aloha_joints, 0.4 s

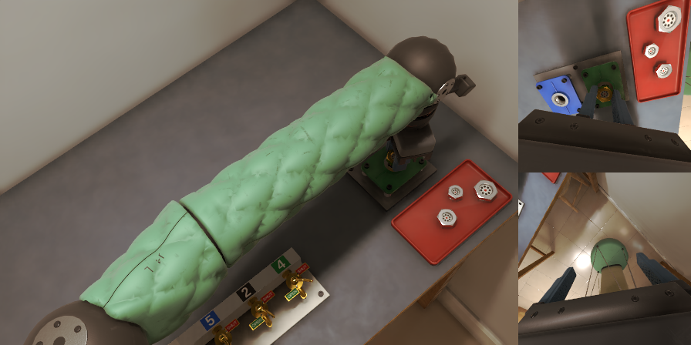R joints 160 13 -140 139 -37 39 -113, 443 -34 336, 0 0 -100, 0 -100 0, 110. L joints 77 36 -86 89 79 -86 149, 857 155 60, 0 0 -100, -99 -11 0, 26. Torso joints 653. Camera 448 323 810, 47 6 -88, -5 -99 -10
[1.336, 0.623, -1.498, 1.546, 1.375, -1.500, 2.607, 0.24, 2.799, 0.221, -2.435, 2.427, -0.645, 0.683, -1.974, 1.00, 0.653]

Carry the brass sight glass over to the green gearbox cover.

[1.334, 0.625, -1.499, 1.547, 1.373, -1.497, 2.606, 0.00, 2.799, 0.221, -2.435, 2.427, -0.645, 0.683, -1.973, 1.00, 0.653]
